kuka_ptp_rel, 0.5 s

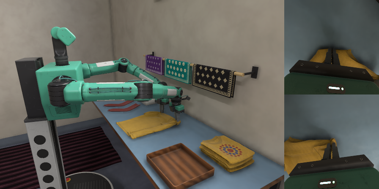R joints 89 10 -109 54 -82 68 29, 770 -62 51, 10 4 -99, 25 -97 -1, 5. L joints 95 19 -123 64 109 -64 74, 730 164 25, 0 0 -100, 57 -82 0, 3. Torso joints 610. Base. Camera 278 -1190 637, 20 93 -31, 98 -22 -3

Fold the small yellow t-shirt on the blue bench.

R: PTP_REL {A1 4.69, A2 3.60, A3 -1.62, A4 8.94, A5 -4.28, A6 -6.81, A7 6.78}
R: GRIP(7.2)
L: PTP_REL {A1 -0.29, A2 -0.10, A3 -0.04, A4 -0.25, A5 -0.04, A6 0.17, A7 -0.10}
L: GRIP(0.5)
SET_torso({t1 2.8})
